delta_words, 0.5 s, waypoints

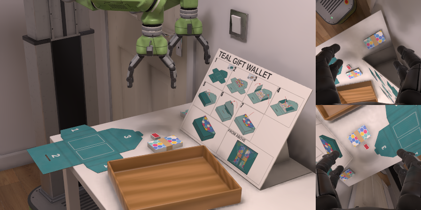R -22 535 1381, -1 100 1, -100 -1 4, 115, tips 18 -66 147, 18 65 147, -18 65 147, -18 -65 147. L 100 539 1608, 0 100 1, 100 0 2, 115, tips 18 66 147, 18 -65 147, -18 -65 147, -18 65 147. Base. Camera 747, 0 41 91, 100 1 0

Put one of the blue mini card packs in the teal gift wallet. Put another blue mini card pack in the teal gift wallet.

R right 42 down 3 near 24 ccw 32 tipright 1 open 1t500500500i500500500m500500500r500500500 L right 33 up 2 near 18 ccw 32 open 1t500499500i500500500m500500500r500500500 B500500500
